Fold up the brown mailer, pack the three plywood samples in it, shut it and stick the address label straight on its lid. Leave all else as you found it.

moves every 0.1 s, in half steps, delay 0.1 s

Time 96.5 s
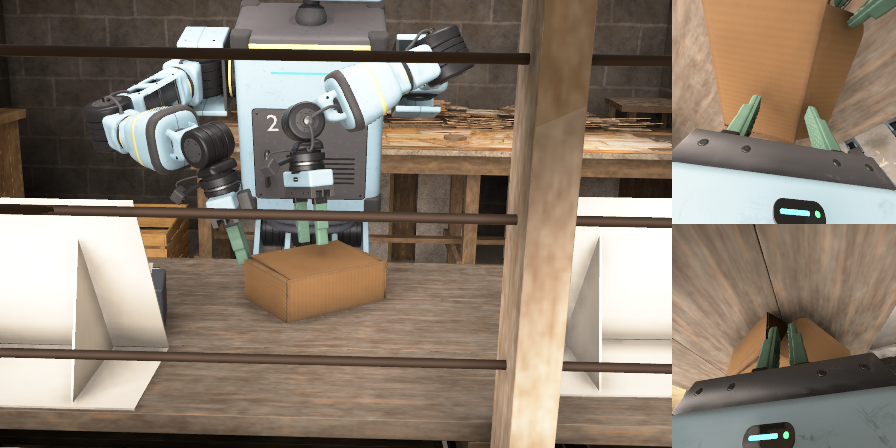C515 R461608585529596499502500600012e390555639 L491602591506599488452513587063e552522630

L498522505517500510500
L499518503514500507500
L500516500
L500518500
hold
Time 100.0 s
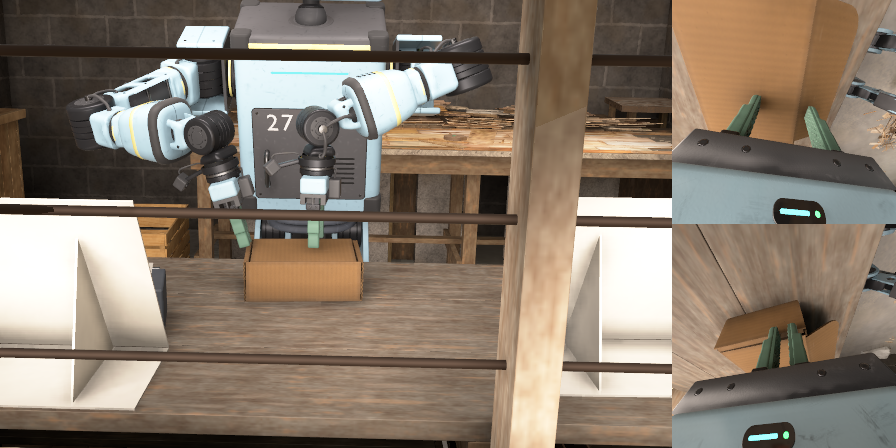C515 R460605603530596499501501600012e378556645 L492605606499600499513501599062e561524630

hold
hold
R500510504 L504498516504482498500
R500512504 L504488531504468498518
L502474536502478499500
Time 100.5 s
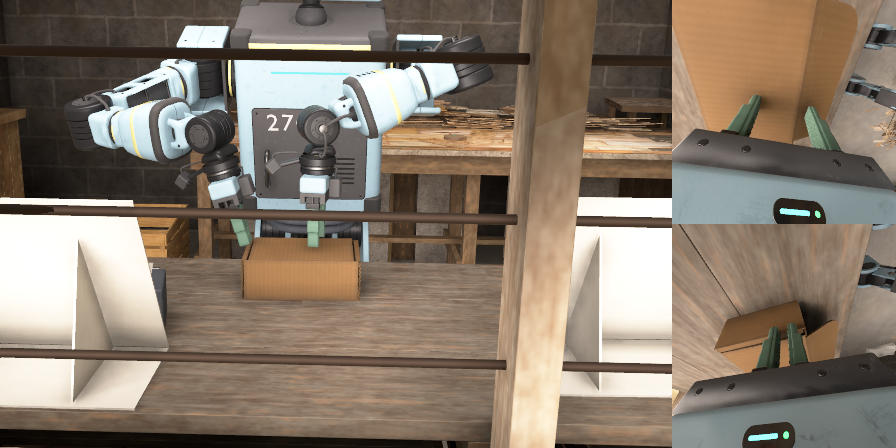C515 R460605605530595499504500600012e378556646 L492604608500600500506500600063e562523631

L500464532500492500540
L499458513502498499527
L500456496504500498519
L500458480506500500500e497482503
L499464472509500501500e492490501
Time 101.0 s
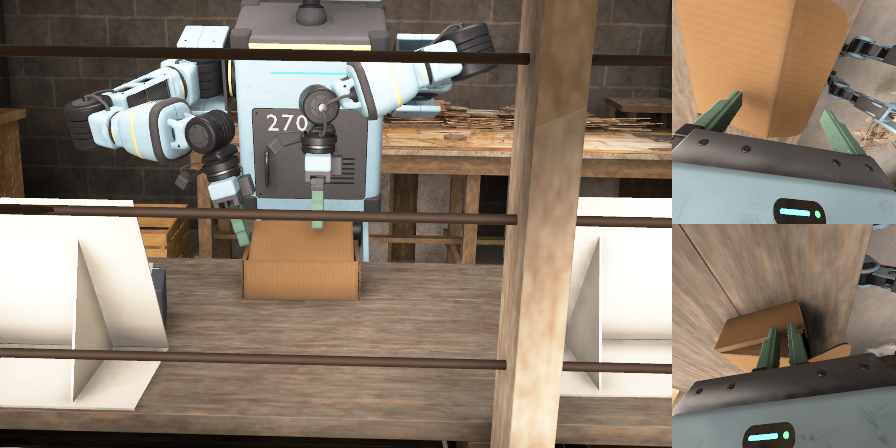C515 R460605605530595499504500600012e378556646 L493593612500600502499498600110e563517632

L500474468511500500500e491498499
L499486472509502501500
L500494485
L500498496502500499500
hold
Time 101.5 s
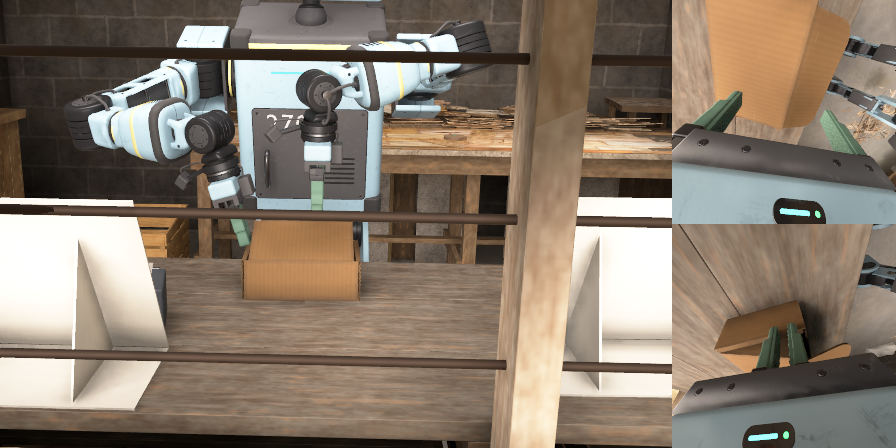C515 R460606605530595499504500600012e378556646 L493588606500600509500491600110e561517632

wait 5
L500502500
hold
hold
hold
R500520504 L499506507489500500500
R500526504 L497512519478500500500
